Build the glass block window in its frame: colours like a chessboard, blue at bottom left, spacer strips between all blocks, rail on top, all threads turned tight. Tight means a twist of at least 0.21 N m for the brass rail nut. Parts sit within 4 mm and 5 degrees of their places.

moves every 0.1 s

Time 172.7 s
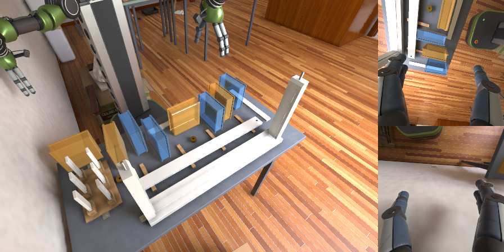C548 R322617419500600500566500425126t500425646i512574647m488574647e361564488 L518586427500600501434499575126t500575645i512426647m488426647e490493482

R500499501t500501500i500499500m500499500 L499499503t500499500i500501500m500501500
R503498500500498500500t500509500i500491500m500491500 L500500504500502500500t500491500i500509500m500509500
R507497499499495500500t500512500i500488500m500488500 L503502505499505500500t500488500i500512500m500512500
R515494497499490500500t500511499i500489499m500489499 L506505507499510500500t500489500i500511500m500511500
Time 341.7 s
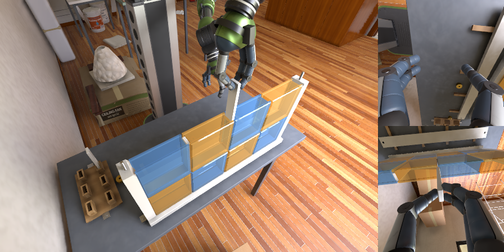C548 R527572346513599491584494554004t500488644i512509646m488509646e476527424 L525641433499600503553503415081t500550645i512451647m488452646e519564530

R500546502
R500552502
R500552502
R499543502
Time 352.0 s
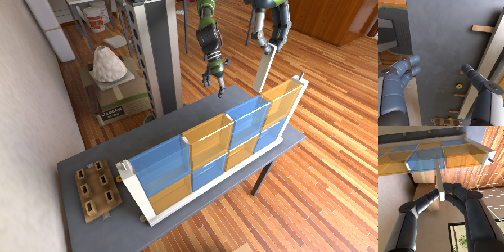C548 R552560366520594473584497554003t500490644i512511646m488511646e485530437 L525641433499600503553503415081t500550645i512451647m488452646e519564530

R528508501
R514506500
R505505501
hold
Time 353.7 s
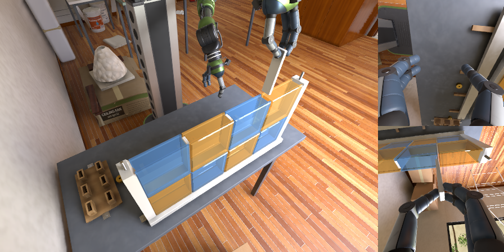C548 R557562366521594473584496554004t500490644i512511646m488511646e489526437 L525641433498600503553503415081t500550645i512451647m488452646e519564530

R499510499502497496500
R499513499502497496500
R499512499
R499510500
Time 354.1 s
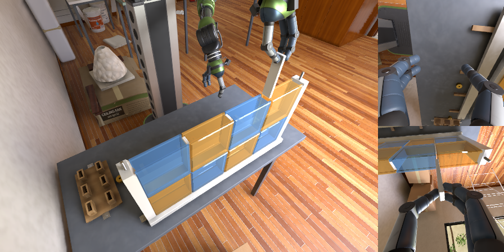C548 R557566366525594475582493556004t500490644i512511646m488511646e487528437 L525641433498600503553503415081t500550645i512451647m488452646e519564530

R499509500
R499508501
R499506501
R499504501
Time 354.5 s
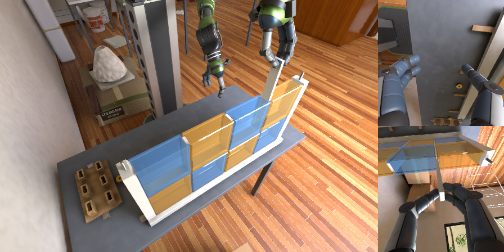C548 R557569365526593475582492556004t500490644i512511646m488511646e487529437 L525641433498600503553503415081t500550645i512451647m488452646e519564530

hold
hold
hold
R499508502
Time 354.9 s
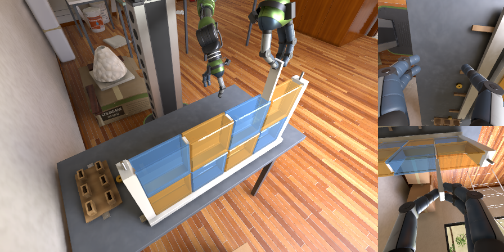C548 R557570365526593475582492556004t500490644i512511646m488511646e487529437 L525641433498600503553503415081t500550645i512451647m488452646e519564530

R499518502501501500500
R499533502
R499543501i500476487m500477488
R499550501
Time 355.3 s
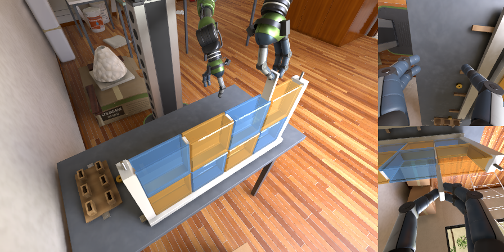C548 R558581365525594476583492555003t500490644i512511646m488511646e486529437 L525641433498600503553503415081t500550645i512451647m488452646e519564530

R499550501
R498542502500500499500
R498530502
R498517502
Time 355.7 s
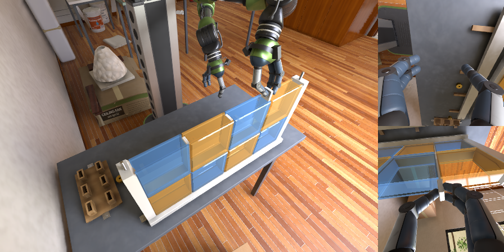C548 R558594366526594476583491555003t500490644i512511646m488511646e486529437 L525641433498600503553503415081t500550645i512451647m488452646e519564530

R499508501
R499502501
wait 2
R499498501t500518492i500482491m500482492
R499496501t500506498i500493498m500494498
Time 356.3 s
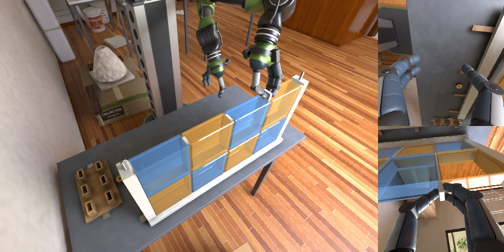C548 R558595366526594476583491555004t500490645i512511646m488511646e487528437 L525641433498600503553503415081t500550645i512451647m488452646e519564530

R499495501t500499500i500501500m500501500
R499494501t500498500i500502500m500502500
R498490501t500498499i500503499m500503499
R497485501501499500500t500497499i500504499m500504499
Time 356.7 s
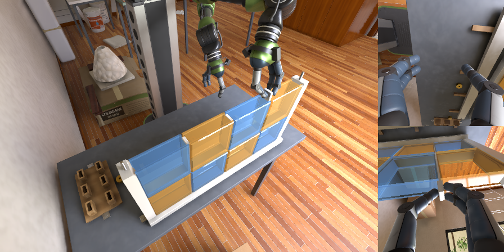C548 R558594366526594476583491555009t500487645i512513646m488513646e486529437 L525641433498600503553503415081t500550645i512451647m488452646e519564530

R492477497503494502500t500487500i500512500m500511500
R485472492505488504500t500480501i500519501m500519501
R476469486507483505500t500479501i500520501m500520501
R470470482507480505500
